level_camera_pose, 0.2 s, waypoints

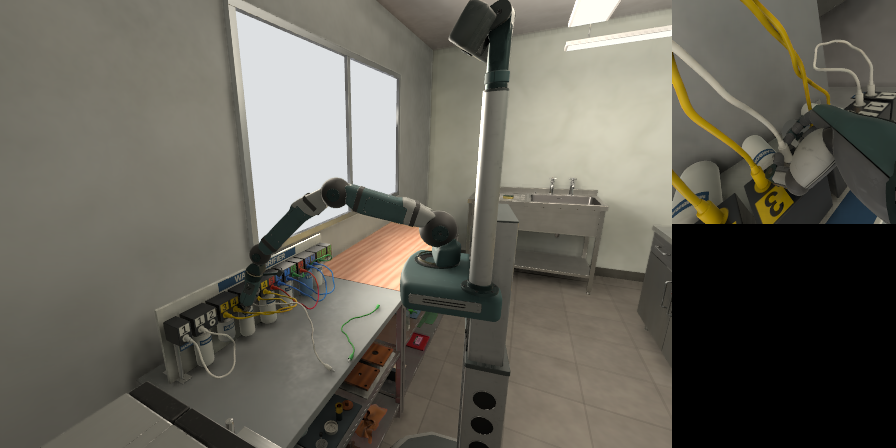R -352 596 1115, -20 73 65, -36 56 -74, 9, tips 21 31 107, 18 64 108, 7 45 63. Base. Camera 768, -1 25 97, 100 4 0
R412649529480573565464556426009t500500500i500500500m500500500 B500500500

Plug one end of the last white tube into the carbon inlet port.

R414649527481574564460554426009t498499499i499501499m500499505
